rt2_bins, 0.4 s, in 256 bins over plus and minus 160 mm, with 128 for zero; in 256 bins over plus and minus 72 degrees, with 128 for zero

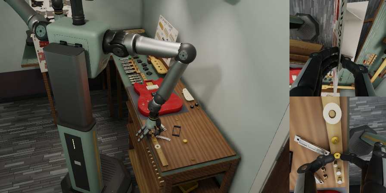R 8 -449 26, 0 1 -100, -57 82 1, 12, tips 0 -17 129, 23 95 136, 0 13 131, -23 95 136. L 433 413 402, 5 5 -100, 72 69 8, 0, tips 0 9 144, 23 -6 146, 0 -6 146, -23 -6 146. Base. Camera -1059 -747 1122, 77 26 -59, 33 -94 2

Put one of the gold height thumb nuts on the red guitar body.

0 128 128 134 128 128 128 255 128 128 128 128 128 128 128 128 128 128 128 128 128 128 128 128 128 128 255 128 128 128 128 128 128 128 128 128 128 128 128 128 128 128
